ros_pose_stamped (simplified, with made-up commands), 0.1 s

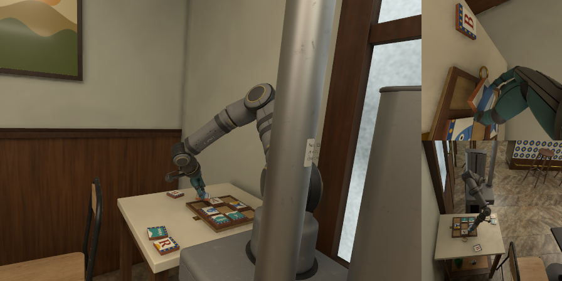R 496 -55 60, -26 -38 -89, 82 -58 0, 34, tips 12 7 104, 14 70 105, 6 38 52. Base. Camera -251 393 405, 84 -52 -15, -52 -85 8
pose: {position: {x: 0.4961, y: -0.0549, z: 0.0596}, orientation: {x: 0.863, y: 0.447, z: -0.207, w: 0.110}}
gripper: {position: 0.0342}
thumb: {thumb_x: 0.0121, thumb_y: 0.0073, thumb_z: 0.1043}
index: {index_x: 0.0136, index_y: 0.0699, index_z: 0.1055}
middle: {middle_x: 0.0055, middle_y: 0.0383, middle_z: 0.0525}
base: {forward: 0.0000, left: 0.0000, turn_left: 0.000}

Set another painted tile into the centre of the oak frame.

pose: {position: {x: 0.4833, y: -0.0673, z: 0.0592}, orientation: {x: 0.905, y: 0.354, z: -0.218, w: 0.088}}
gripper: {position: 0.0186}
thumb: {thumb_x: 0.0133, thumb_y: 0.0187, thumb_z: 0.1033}
index: {index_x: 0.0142, index_y: 0.0582, index_z: 0.1044}
middle: {middle_x: 0.0056, middle_y: 0.0383, middle_z: 0.0524}
base: {forward: -0.0001, left: -0.0001, turn_left: 0.000}
